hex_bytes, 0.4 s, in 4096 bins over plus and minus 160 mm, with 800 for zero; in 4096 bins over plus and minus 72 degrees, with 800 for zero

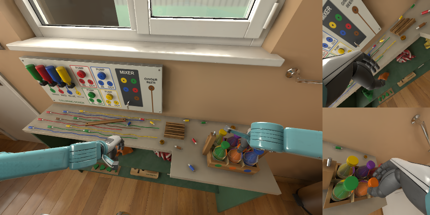R 342 473 260, -1 100 0, 74 0 67, 36, tips 15 21 124, 22 72 126, 4 72 125. L -196 538 263, 0 100 -1, -14 -1 -99, 35, tips 15 -22 124, 21 -72 126, 4 -72 126. Base. Camera 639, 0 69 72, 100 0 0

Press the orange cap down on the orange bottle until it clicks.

7F07E17388008008009FB8008008007F480A801800800800800800800800800800A25800800800800800800800800800800800800
